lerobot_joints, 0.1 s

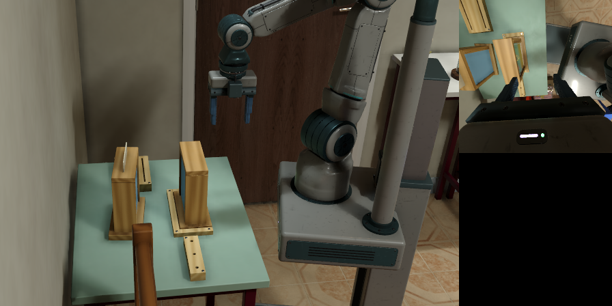R joints -37 -20 -22 131 -8 67 95, 314 35 291, 0 0 -100, -97 -24 0, 74. Torso joints 496. Camera 264 1414 993, 3 -86 -50, -100 -6 5
{"j1.pos": -36.8, "j2.pos": -19.7, "j3.pos": -22.3, "j4.pos": 131.3, "j5.pos": -8.1, "j6.pos": 67.1, "j7.pos": 95.1, "grip.pos": 67, "t1.pos": 495.7}

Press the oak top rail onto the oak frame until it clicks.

{"done": true}
